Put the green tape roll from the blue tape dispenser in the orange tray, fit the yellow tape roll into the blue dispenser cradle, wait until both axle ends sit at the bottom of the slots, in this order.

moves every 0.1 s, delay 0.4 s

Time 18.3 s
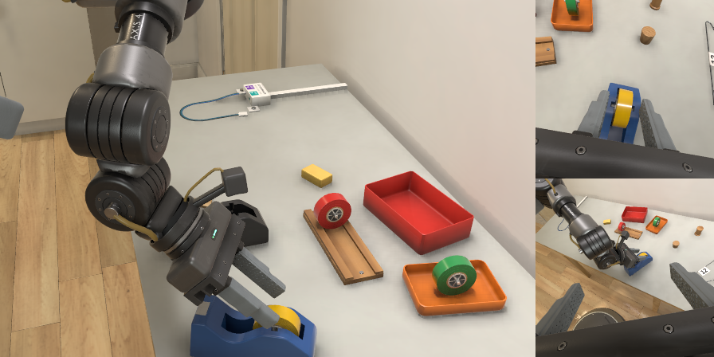C533 R453541334546562564581500442110e386508238 L502627381573568487483500401040e467545439

L493488502e493479493
hold
hold
hold
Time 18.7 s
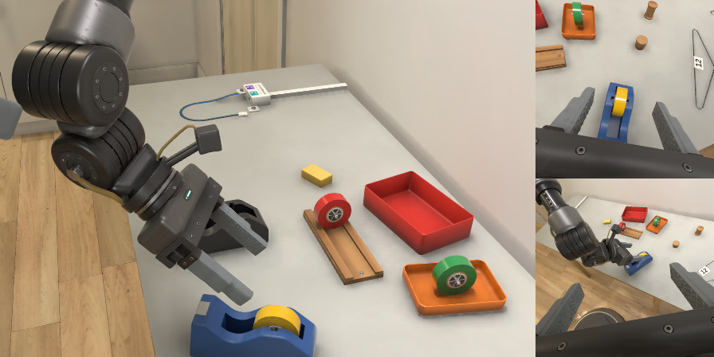C533 R452540334546562564581500442110e386509238 L496615381573567487482499402075e463526433

hold
hold
hold
hold
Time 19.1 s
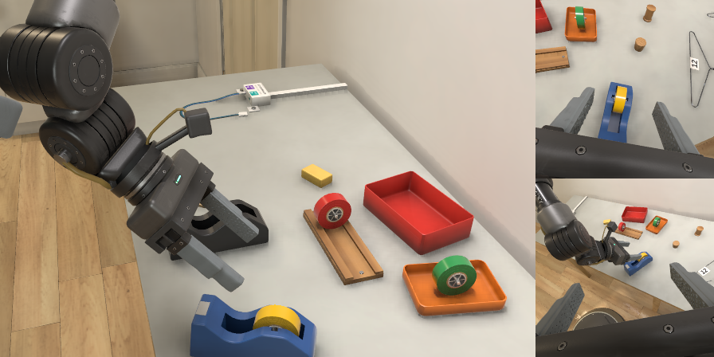C533 R453541334546562564581500442110e386508238 L494613382573568487483500402075e462524432

hold
hold
hold
hold
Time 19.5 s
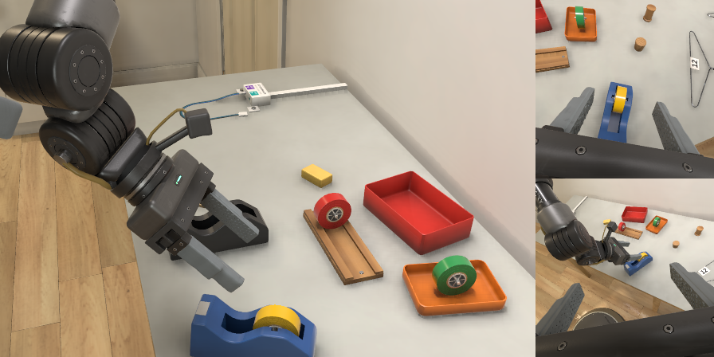C533 R452541334546562564581500442110e386508238 L494613382573568487483500402075e462524432

hold
hold
hold
hold
